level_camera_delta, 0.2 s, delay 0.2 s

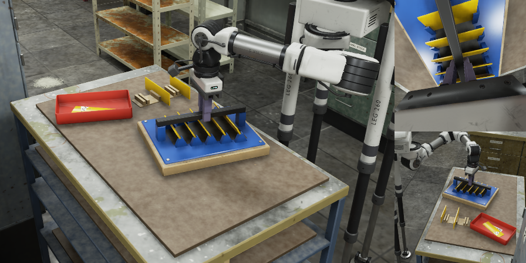R 32 653 1171, -1 100 0, -36 0 93, 17. Base. Camera 750, 1 52 86, 100 -2 0

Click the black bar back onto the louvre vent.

R501496500501500499523 B500500500
